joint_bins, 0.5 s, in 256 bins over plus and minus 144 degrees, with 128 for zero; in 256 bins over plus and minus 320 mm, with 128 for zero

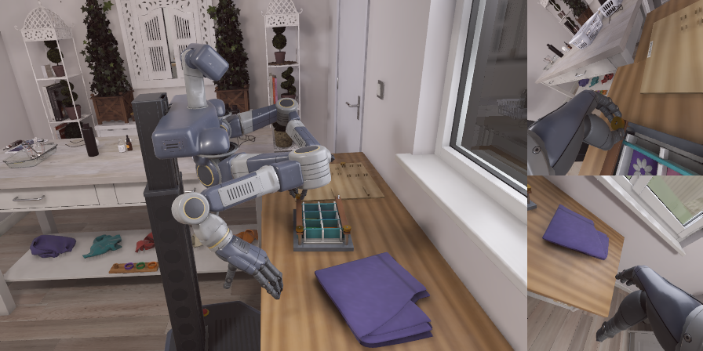R joints 45 101 89 111 -76 -114 -135, 140 -527 202, 0 0 -100, 96 -27 0, 96, tips 15 -12 123, 21 106 124, 4 106 125, -13 107 122, -28 104 102. L joints 8 95 -112 83 108 -107 -165, 387 106 93, -2 4 -100, 54 -84 -4, 18, tips 16 -31 124, 24 -64 125, 5 -63 124, -10 -41 57, -21 -41 52. Torso joints 532. Base. Camera 113 -1178 755, 10 91 -40, 99 -13 -5

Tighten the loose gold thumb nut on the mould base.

128 128 128 128 128 128 128 255 128 128 128 128 128 128 128 128 128 128 128 128 128 128 128 128 128 128 127 129 128 129 11 127 137 132 129 123 130 128 124 130 128 128 128 128 128 128 128 128 128 128
